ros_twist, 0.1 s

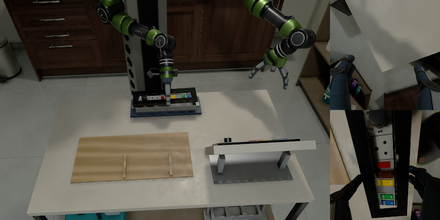R 415 -197 882, 9 -4 -99, -85 51 -10, 97, tips 0 -57 146, 12 57 147, -12 57 147. L 657 171 958, 0 0 -100, -86 -51 0, 126, tips 0 75 145, 12 -74 147, -12 -74 147. Base. Camera 1206 -717 1762, -59 37 -72, 55 83 -2

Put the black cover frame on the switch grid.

right_twist: {linear: {x: 0.011, y: 0.015, z: 0.003}, angular: {x: 0.00, y: 0.00, z: 0.00}}
right_gripper: {position: 0.082}
right_thumb: {thumb_x: 0.000, thumb_y: 0.000, thumb_z: 0.000}
right_index: {index_x: 0.000, index_y: 0.000, index_z: 0.000}
right_middle: {middle_x: 0.000, middle_y: 0.000, middle_z: 0.000}
left_twist: {linear: {x: 0.000, y: 0.000, z: 0.000}, angular: {x: 0.00, y: 0.00, z: 0.00}}
left_gripper: {position: 0.126}
left_thumb: {thumb_x: 0.000, thumb_y: 0.000, thumb_z: 0.000}
left_index: {index_x: 0.000, index_y: 0.000, index_z: 0.000}
left_middle: {middle_x: 0.000, middle_y: 0.000, middle_z: 0.000}
cmd_vel: {linear: {x: 0.000, y: 0.000}, angular: {z: 0.00}}
